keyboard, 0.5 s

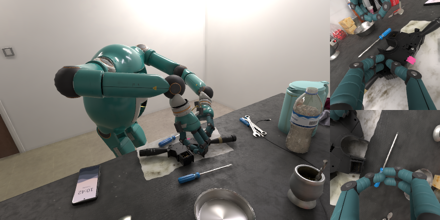R 78 401 509, 28 95 -12, 66 -28 -70, 0, tips 0 -7 129, 12 4 130, -12 5 130. L 118 441 658, -23 48 -85, -82 37 44, 3, tips 0 10 146, 12 -10 147, -12 -10 147. Camera 493, -3 42 90, 100 8 0

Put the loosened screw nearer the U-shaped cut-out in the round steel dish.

R> d25 f3 s113 k4 e23 l9 thumb 0 2 -2 index 0 -1 -1 L> x1
